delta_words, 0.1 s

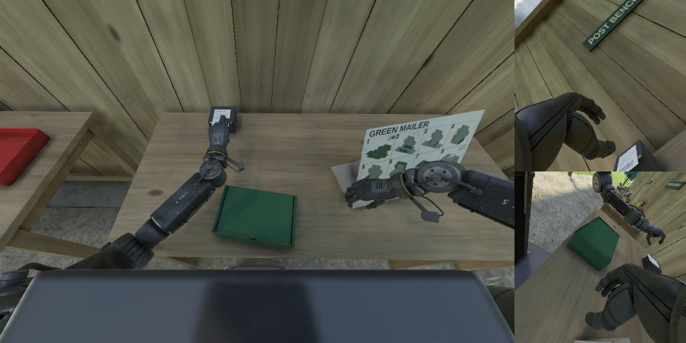R 307 514 203, 8 100 -2, -97 8 25, 35, tips 12 15 104, 18 63 105, 3 63 105, -11 64 102, -23 65 92. L -110 474 479, 3 53 84, -2 84 -53, 36, tips 12 -15 104, 20 -63 105, 5 -63 105, -8 -34 55, -19 -34 48. Base. Head 0 58. Camera 1475, 0 85 53, 100 0 0

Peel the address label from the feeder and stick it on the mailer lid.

R right 0 close 1t500500500i500500500m500499500r500500500l500500500 L left 48 down 29 away 45 ccw 2 open 1t500500499i500500500m500500500r500501501l500500500 B500500500 E499500
